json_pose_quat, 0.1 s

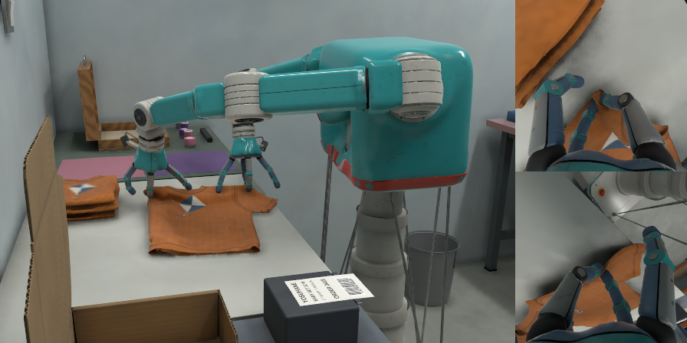R 327 -90 34, -5 30 -95, -8 95 31, 0, tips 0 -5 124, 76 0 122, 0 7 123, -75 0 122. L 573 -73 39, 10 -27 -96, 7 -96 28, 2, tips 0 5 121, 40 0 123, 0 -11 122, -96 0 108. Base. Camera 443 1283 484, -10 -95 -28, -99 10 0
{"right": {"position": [0.327, -0.090, 0.034], "rotation": [0.019, 0.043, -0.987, -0.155], "gripper": 0.000, "thumb": [0.000, -0.005, 0.124], "index": [0.076, 0.000, 0.122], "middle": [0.000, 0.007, 0.123], "ring": [-0.075, 0.000, 0.122]}, "left": {"position": [0.573, -0.073, 0.039], "rotation": [0.138, 0.989, 0.041, 0.045], "gripper": 0.002, "thumb": [0.000, 0.005, 0.121], "index": [0.040, 0.000, 0.123], "middle": [0.000, -0.011, 0.122], "ring": [-0.096, 0.000, 0.108]}, "base": [0.000, 0.000, 0.000]}

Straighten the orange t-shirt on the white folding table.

{"right": {"position": [0.327, -0.097, 0.030], "rotation": [0.019, 0.043, -0.987, -0.154], "thumb": [0.000, 0.024, 0.099], "middle": [0.000, -0.030, 0.088]}, "left": {"position": [0.574, -0.080, 0.032], "rotation": [0.144, 0.988, 0.041, 0.048], "gripper": 0.000, "thumb": [0.000, -0.002, 0.117], "middle": [0.000, 0.001, 0.116]}}
